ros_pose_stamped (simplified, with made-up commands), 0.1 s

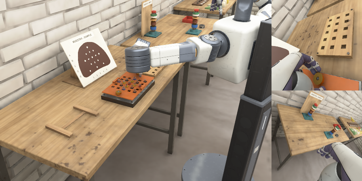R 398 -340 328, 0 0 -100, 88 -48 0, 96, tips 15 -12 123, 21 106 124, 4 106 125, -13 107 122, -28 104 102. L 463 264 63, -1 0 -100, -89 46 1, 36, tips 15 -21 124, 24 -72 125, 6 -73 126, -10 -41 66, -22 -39 59. Base. Camera -548 1207 726, 64 -59 -49, -67 -74 0
right_pose: {position: {x: 0.3975, y: -0.3403, z: 0.3280}, orientation: {x: 0.859, y: 0.512, z: 0.001, w: 0.001}}
right_gripper: {position: 0.0960}
right_thumb: {thumb_x: 0.0150, thumb_y: -0.0120, thumb_z: 0.1231}
right_index: {index_x: 0.0211, index_y: 0.1056, index_z: 0.1242}
right_middle: {middle_x: 0.0040, middle_y: 0.1063, middle_z: 0.1253}
right_ring: {ring_x: -0.0125, ring_y: 0.1067, ring_z: 0.1216}
right_little: {little_x: -0.0281, little_y: 0.1044, little_z: 0.1022}
left_pose: {position: {x: 0.4630, y: 0.2642, z: 0.0629}, orientation: {x: 0.521, y: -0.853, z: -0.003, w: 0.002}}
left_gripper: {position: 0.0361}
left_thumb: {thumb_x: 0.0152, thumb_y: -0.0213, thumb_z: 0.1245}
left_index: {index_x: 0.0241, index_y: -0.0721, index_z: 0.1252}
left_middle: {middle_x: 0.0064, middle_y: -0.0727, middle_z: 0.1256}
left_ring: {ring_x: -0.0101, ring_y: -0.0407, ring_z: 0.0655}
left_little: {little_x: -0.0215, little_y: -0.0392, little_z: 0.0594}
base: {forward: 0.0000, left: 0.0000, turn_left: 0.000}

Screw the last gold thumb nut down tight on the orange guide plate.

right_pose: {position: {x: 0.3976, y: -0.3404, z: 0.3275}, orientation: {x: 0.859, y: 0.512, z: 0.001, w: 0.001}}
left_pose: {position: {x: 0.4646, y: 0.2639, z: 0.0631}, orientation: {x: 0.681, y: -0.732, z: -0.002, w: 0.002}}
left_gripper: {position: 0.0360}
left_thumb: {thumb_x: 0.0151, thumb_y: -0.0209, thumb_z: 0.1244}
left_index: {index_x: 0.0242, index_y: -0.0724, index_z: 0.1253}
left_middle: {middle_x: 0.0064, middle_y: -0.0732, middle_z: 0.1257}
left_ring: {ring_x: -0.0102, ring_y: -0.0407, ring_z: 0.0649}
left_little: {little_x: -0.0209, little_y: -0.0391, little_z: 0.0594}
base: {forward: 0.0001, left: 0.0000, turn_left: 0.000}
